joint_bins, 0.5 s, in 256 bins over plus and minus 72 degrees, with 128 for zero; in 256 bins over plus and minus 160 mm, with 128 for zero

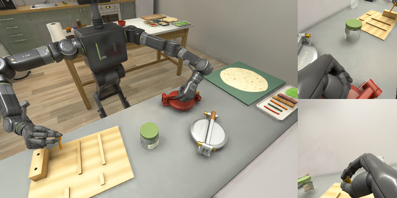R joints 44 91 -73 92 -133 -39 -92, 469 -440 1097, 52 78 -36, 80 -29 52, 8, tips 15 34 124, 23 52 125, 6 62 125, -10 43 56, -22 42 51. L joints 81 27 -72 42 114 -85 -20, 566 159 1051, -53 -27 -80, -66 73 19, 0, tips 21 -44 80, 17 -48 124, 6 -44 74, -10 -40 66, -22 -38 60. Torso joints 372. Base. Camera 950 -323 1593, -59 44 -68, 60 80 -1

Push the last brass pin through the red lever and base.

128 124 132 156 128 147 92 0 128 128 128 128 128 128 128 128 128 128 128 128 128 128 128 128 129 128 127 127 126 127 0 128 128 128 128 128 128 128 128 128 128 128 128 128 128 128 128 128 128 128
